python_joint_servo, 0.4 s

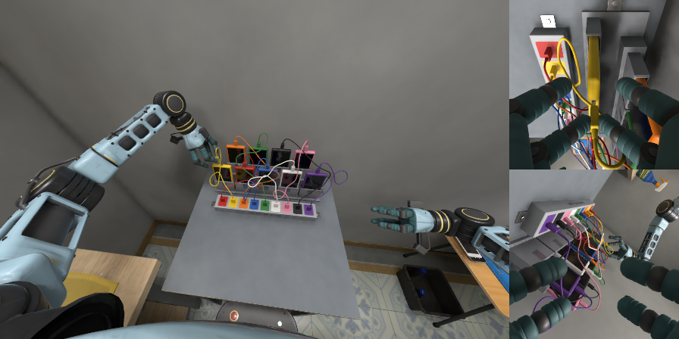R joints 11 72 -33 79 156 -82 -149, 410 -311 148, 9 97 -21, -58 22 78, 37, tips 19 -27 111, 19 27 111, -19 27 111, -19 -27 111. L joints 64 44 -53 80 87 -93 -151, 551 220 188, 1 -36 -93, 100 0 1, 37, tips 19 26 131, 19 -26 131, -19 -9 129, -19 10 130. Torso joints 745. Base. Camera 132 9 623, 66 8 -75, 13 -99 0
right.servo_j([0.195, 1.264, -0.576, 1.381, 2.727, -1.423, -2.605])
right.gripper.move(0.037)
right.move_thumb(0.019, -0.027, 0.111)
right.move_index(0.019, 0.027, 0.111)
right.move_middle(-0.019, 0.027, 0.111)
right.move_ring(-0.019, -0.027, 0.111)
left.servo_j([1.111, 0.772, -0.924, 1.389, 1.510, -1.618, -2.628])
left.gripper.move(0.037)
left.move_thumb(0.019, 0.026, 0.131)
left.move_index(0.019, -0.026, 0.131)
left.move_middle(-0.019, -0.009, 0.129)
left.move_ring(-0.019, 0.010, 0.130)
torso.move(0.745)
base.move(0.000, 0.000, 0.000)

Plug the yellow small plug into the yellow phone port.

left.servo_j([1.098, 0.771, -0.927, 1.387, 1.505, -1.605, -2.635])
left.gripper.move(0.036)
left.move_index(0.019, -0.027, 0.131)
left.move_middle(-0.019, 0.006, 0.121)
left.move_ring(-0.019, -0.007, 0.121)
